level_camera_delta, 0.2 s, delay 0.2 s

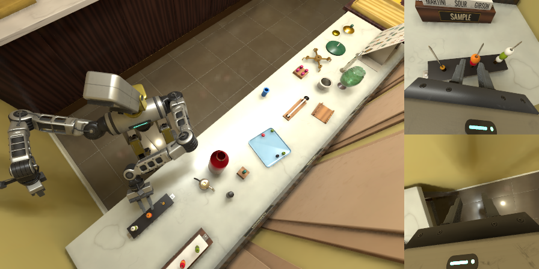R -726 935 95, -30 91 -27, -67 0 74, 45. L -228 994 15, 30 61 -73, -92 0 -38, 28. Base. Camera 1905, 3 92 38, 100 -4 0

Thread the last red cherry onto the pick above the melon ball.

R500500500 L537439574500499500500 B500500500
